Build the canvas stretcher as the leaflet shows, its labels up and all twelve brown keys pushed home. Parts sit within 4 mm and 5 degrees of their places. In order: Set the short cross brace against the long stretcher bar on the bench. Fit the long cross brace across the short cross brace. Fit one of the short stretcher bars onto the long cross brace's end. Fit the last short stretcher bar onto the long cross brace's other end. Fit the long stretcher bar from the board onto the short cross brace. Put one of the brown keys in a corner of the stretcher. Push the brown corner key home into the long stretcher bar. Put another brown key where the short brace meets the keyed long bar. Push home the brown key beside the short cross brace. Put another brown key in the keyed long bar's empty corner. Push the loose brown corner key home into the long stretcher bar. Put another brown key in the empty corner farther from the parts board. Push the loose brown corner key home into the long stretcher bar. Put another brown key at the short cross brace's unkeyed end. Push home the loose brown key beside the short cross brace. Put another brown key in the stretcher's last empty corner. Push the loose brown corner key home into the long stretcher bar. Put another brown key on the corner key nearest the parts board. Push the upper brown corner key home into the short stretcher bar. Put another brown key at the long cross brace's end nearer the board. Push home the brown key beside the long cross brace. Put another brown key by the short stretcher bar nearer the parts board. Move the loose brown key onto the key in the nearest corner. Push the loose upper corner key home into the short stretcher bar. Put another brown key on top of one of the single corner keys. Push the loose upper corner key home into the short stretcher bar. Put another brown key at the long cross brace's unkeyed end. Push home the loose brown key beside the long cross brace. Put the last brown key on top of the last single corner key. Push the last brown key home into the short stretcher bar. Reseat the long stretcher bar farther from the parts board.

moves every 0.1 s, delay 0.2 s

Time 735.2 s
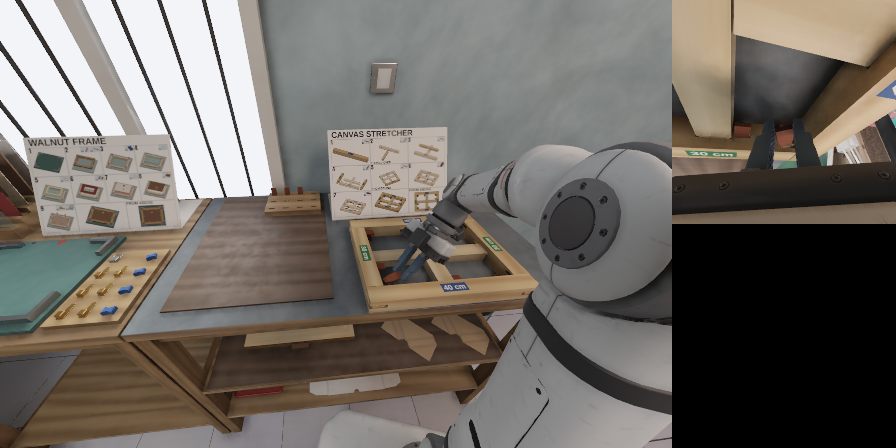C538 R541606342450583474546500411019e552520275

R497500498
R496499498
R495500498
R494500497
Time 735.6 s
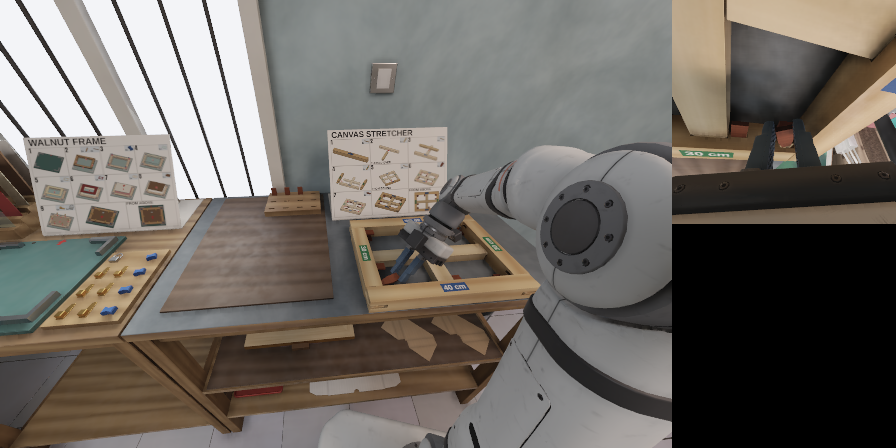C538 R540607341450583474546500411019e551520274

R494500497
R496499498
hold
R500500500
